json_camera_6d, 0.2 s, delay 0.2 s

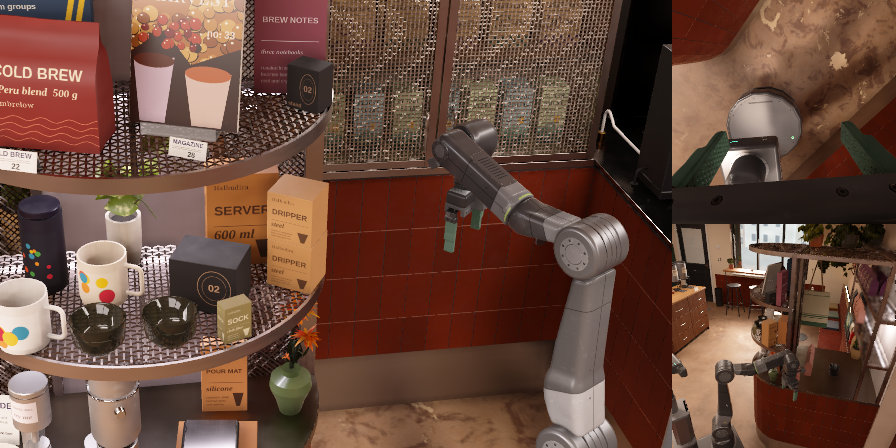R 270 23 2204, -4 87 50, 56 -39 73, 110. Camera 2292, 4 -87 -50
{"arm": {"position": [0.270, 0.023, 2.204], "rotation": [-0.829, -0.308, 0.466, 0.557, -0.391, 0.733], "gripper": 0.110}}

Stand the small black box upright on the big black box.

{"arm": {"position": [0.272, -0.011, 2.186], "rotation": [-0.829, -0.308, 0.466, 0.557, -0.392, 0.732], "gripper": 0.110}}
